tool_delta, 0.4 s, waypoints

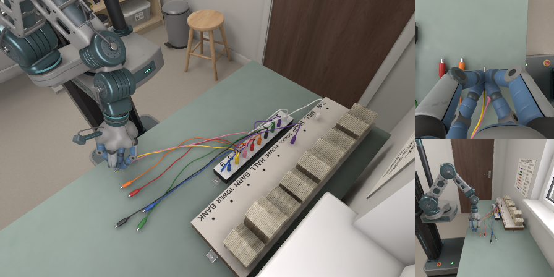R -297 610 374, -25 94 -23, 1 24 97, 3, tips 0 -9 158, 12 0 158, 0 12 160, -13 0 160. Camera 1404, -4 80 60, 100 5 0

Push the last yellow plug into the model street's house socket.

R501495482503498500497t500503498i496500498m500490495r511500494
